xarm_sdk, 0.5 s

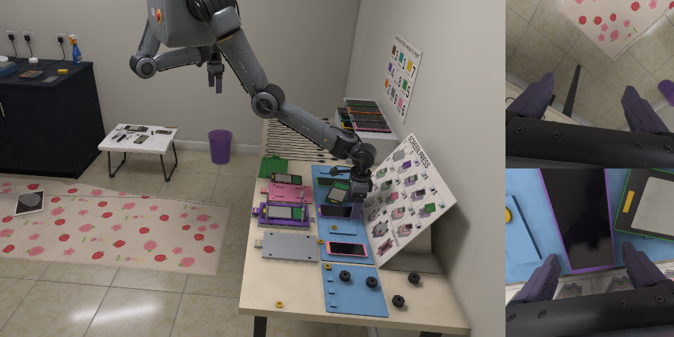R 412 -610 35, -1 0 -100, 50 87 0, 86. L 239 311 195, 0 0 -100, 0 100 0, 94. Base. Camera -391 -1417 828, 38 77 -52, 90 -43 3
right.set_servo_cartesian([411.8, -610.4, 35.0, -180.0, -0.5, 150.2])
right.set_gripper_position(775)
left.set_servo_cartesian([239.3, 310.5, 194.8, -180.0, 0.0, 180.0])
left.set_gripper_position(850)
base.move(0.0, 0.0, 0.0)

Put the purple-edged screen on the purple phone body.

right.set_servo_cartesian([411.1, -609.6, 21.8, -180.0, -0.3, 150.2])
left.set_servo_cartesian([239.0, 310.8, 194.8, -180.0, 0.0, 180.0])
